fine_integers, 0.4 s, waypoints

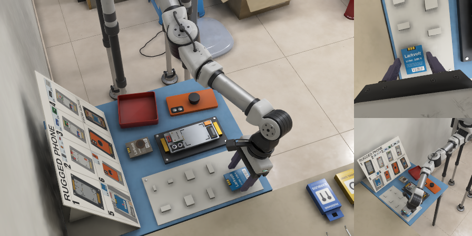R 942 11 34, 2 -36 -93, -100 -3 -1, 67. Camera 1444 -333 1126, -56 18 -81, 34 94 -2
94174,1052,3354,20516,-19933,3923,6734

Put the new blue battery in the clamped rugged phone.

94172,1055,2754,20524,-19928,3924,4934
